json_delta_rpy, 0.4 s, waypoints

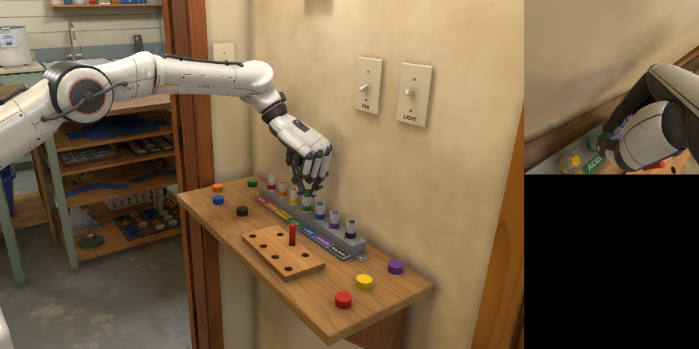R 865 -79 94, -1 0 -100, 40 -92 0, 1, tips 22 50 177, 23 80 179, 9 64 89, -14 61 79, -31 59 72. Camera 161 -786 528, 58 73 -37, 78 -62 -1

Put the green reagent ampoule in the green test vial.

{"arm": {"position": {"x": 0.0, "y": -0.5, "z": 0.2}, "grip": 0.04, "thumb": {"thumb_x": -0.2, "thumb_y": -3.7, "thumb_z": 0.3}, "index": {"index_x": -1.0, "index_y": 2.7, "index_z": 0.3}, "middle": {"middle_x": -0.1, "middle_y": 0.1, "middle_z": 0.0}, "ring": {"ring_x": -0.3, "ring_y": 0.1, "ring_z": -0.3}, "little": {"little_x": 1.0, "little_y": -0.9, "little_z": 0.5}}}
